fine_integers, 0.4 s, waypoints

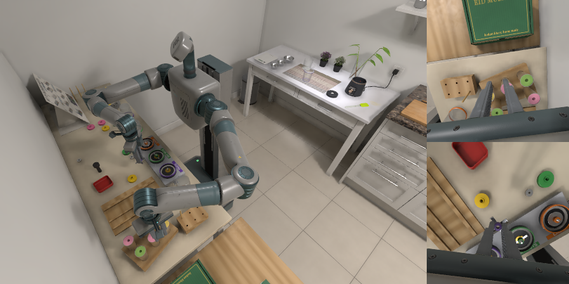R 460 66 108, 0 0 -100, -67 -74 0, 18. L 581 523 176, 0 -1 -100, 100 0 0, 27. Base. Camera 632 909 1048, -44 -53 -72, -78 63 0
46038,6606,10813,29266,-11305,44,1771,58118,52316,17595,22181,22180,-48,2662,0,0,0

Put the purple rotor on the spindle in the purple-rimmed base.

37043,16149,9293,29330,-11126,-111,33,58134,52304,17602,22194,22200,-7,2662,-34,-48,-2
